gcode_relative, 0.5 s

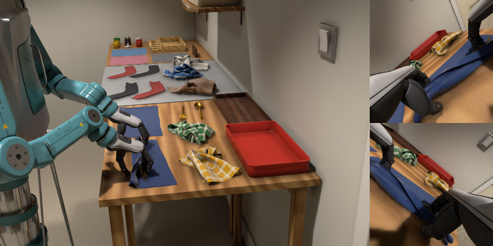R 393 -103 19, 9 8 -99, 99 -7 8, 35, tips 15 22 124, 21 71 126, 4 72 125. L 404 78 17, 8 -9 -99, -99 5 -8, 35, tips 15 -22 124, 21 -72 126, 4 -71 125. Base. Camera 347 -1220 603, 17 92 -37, 98 -19 -3

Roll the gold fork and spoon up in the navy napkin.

T1 G91 G1 X3.3 Y0.1 Z1.1 A0.0 B0.0 C0.0 S70.3
T1 M100 (thumb) -0.2 -16.5 0.2
T1 M100 (index) 0.1 18.1 0.1
T1 M100 (middle) -0.1 18.2 -0.1
T2 G91 G1 X4.1 Y0.2 Z1.3 A0.0 B0.0 C0.0 S70.5
T2 M100 (thumb) -0.2 17.8 0.0
T2 M100 (index) 0.0 -16.9 0.0
T2 M100 (middle) -0.1 -18.7 0.1
